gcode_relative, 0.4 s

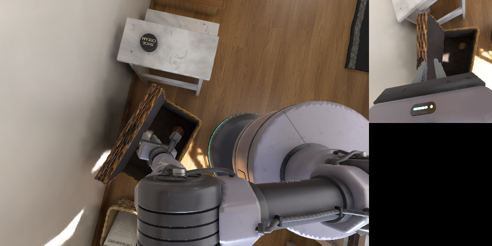R 351 -315 622, 9 -50 -86, -62 65 -44, 23. Camera 244 -240 1441, -3 -6 -100, -84 54 -1

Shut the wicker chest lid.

G91 G1 X49.8 Y-33.1 Z-4.8 A3.1 B-9.1 C-9.3 S23.4
